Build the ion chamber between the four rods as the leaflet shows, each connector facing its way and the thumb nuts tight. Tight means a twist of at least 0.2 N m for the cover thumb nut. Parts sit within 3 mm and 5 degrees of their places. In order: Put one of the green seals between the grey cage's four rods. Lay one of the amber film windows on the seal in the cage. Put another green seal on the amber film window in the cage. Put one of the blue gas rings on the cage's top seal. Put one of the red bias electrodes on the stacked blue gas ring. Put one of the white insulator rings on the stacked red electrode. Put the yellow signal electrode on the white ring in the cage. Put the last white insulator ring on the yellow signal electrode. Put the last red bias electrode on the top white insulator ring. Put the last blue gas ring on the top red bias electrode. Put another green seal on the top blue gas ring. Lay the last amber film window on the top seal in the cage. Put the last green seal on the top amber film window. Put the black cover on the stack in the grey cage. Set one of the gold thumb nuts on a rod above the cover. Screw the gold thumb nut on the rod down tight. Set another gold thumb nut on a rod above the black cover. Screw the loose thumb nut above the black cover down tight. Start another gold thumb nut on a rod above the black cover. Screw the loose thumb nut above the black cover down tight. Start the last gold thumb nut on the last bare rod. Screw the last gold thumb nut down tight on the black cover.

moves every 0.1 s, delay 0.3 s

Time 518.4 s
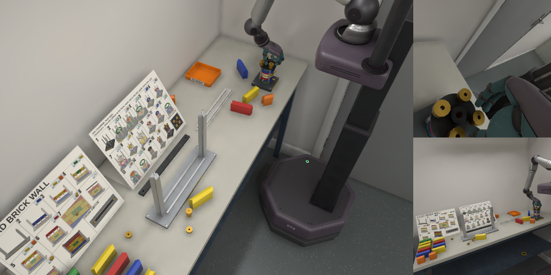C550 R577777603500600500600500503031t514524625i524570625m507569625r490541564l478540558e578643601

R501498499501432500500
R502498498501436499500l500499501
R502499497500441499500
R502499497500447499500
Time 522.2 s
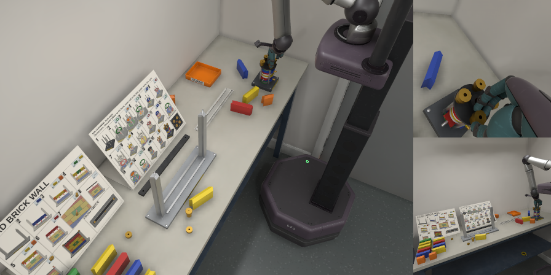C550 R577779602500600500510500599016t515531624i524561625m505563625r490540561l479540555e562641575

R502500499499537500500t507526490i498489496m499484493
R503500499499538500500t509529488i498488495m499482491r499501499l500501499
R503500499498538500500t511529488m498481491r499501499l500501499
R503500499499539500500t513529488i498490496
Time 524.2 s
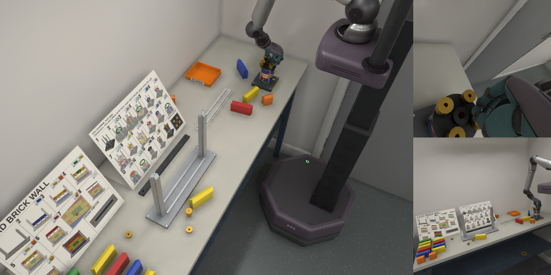C550 R578778604501600500599499514000t527551618i524557625m505559626r490543556l478542551e574643597

Rt490473507i501511500m500510500r500499505l501498507
Rt488470508i500508501m500508501
Rt487472505m500503500r500500502l500500502
Rt485470505i499501500r500500502l500500501
Rt483473503m500499500r500500502
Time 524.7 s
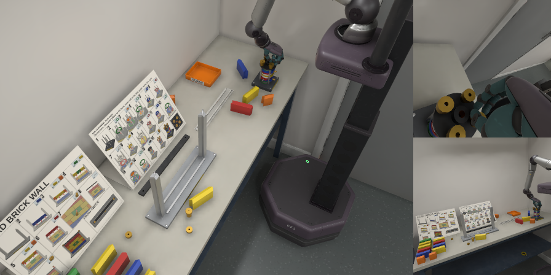C550 R578778604500600500599500514009t526543619i525566625m507567625r490540563l479539557e574642597

Rt497499500r500500502
R502497501t503509499
R502487501t505511499
R503475499500498500500t503499500i500508500m500508500
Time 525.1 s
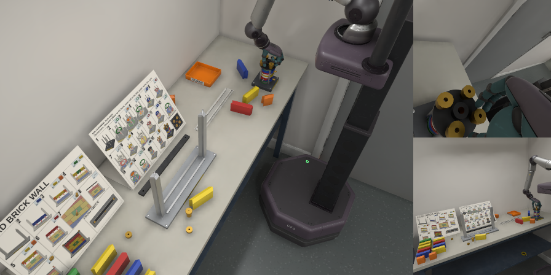C550 R577779603500600500599500514041t511513625i524569625m506570625r490540565l479539559e574643597

R511462494500489500500t502493500i500510500m500510500
R522454488500480500500t501493500
R533454483500473500500e512448467
R539460480500471500500
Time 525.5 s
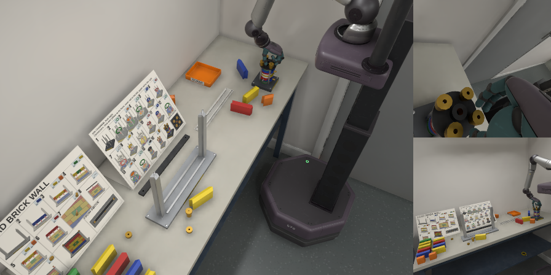C550 R577776603500600500599500514035t514521624i524571625m506571625r490540566l479539559e575640597

R537475481500474500500
R531489484500479500500
R520498489500486500500
hold
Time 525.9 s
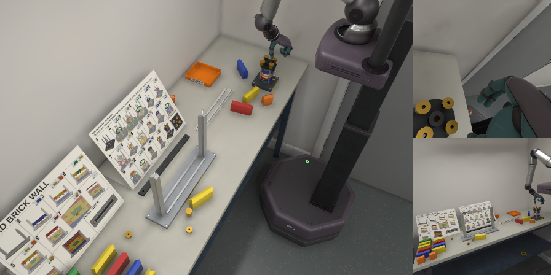C550 R585763599500600500593500538050t515515624i524579625m507579625r490540566l479539559e579625589

hold
hold
hold
hold
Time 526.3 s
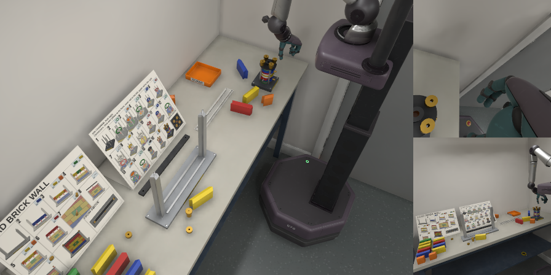C550 R592760595500600500584500554050t515514624i524579625m506580625r490540566l479539559e578621583

hold
hold
hold
hold
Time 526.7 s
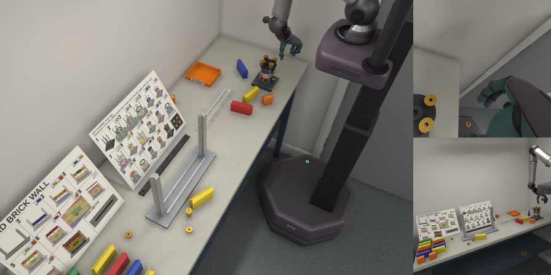C550 R592760594500600500584500555050t515514624i524579625m506580625r490540566l479539559e578621582

hold
hold
hold
hold
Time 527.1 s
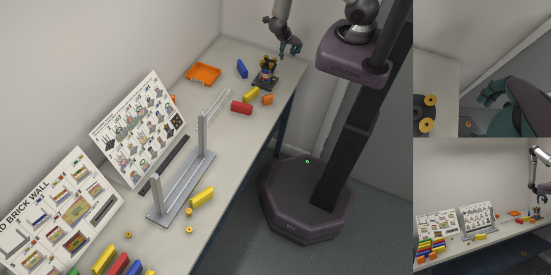C550 R592760594500600500584500555050t515514624i524579625m506580625r490540566l479539559e578621582

hold
hold
hold
hold
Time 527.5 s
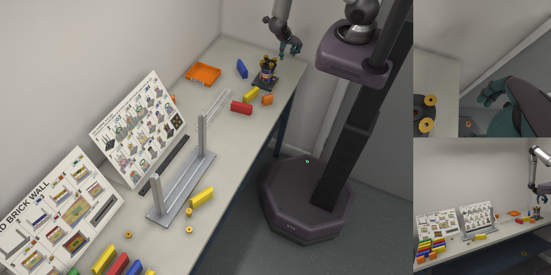C550 R592760594500600500584500555050t515514624i524579625m506580625r490540566l479539559e578621582

done
